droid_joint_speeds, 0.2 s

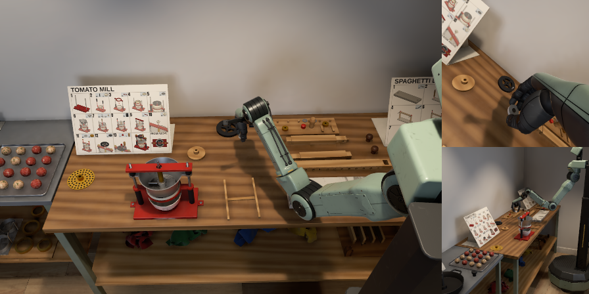R joints -40 31 98 -18 -95 23, 606 384 967, 1 0 -100, 98 18 1, 21, tips 20 36 148, 31 77 150, 8 75 149, -14 51 67. Torso joints 623. Base. Camera -423 375 1948, 70 7 -72, 8 -100 -2

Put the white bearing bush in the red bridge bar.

[-0.42, 0.13, 0.04, -0.24, -0.26, 0.25, 0.95, 0.000, 0.000, 0.000, 0.000, 0.000, 0.000, 0.000, 0.000, 0.000, 0.000, 0.000, 0.000, 0.000, 0.000, 0.000, 0.00]
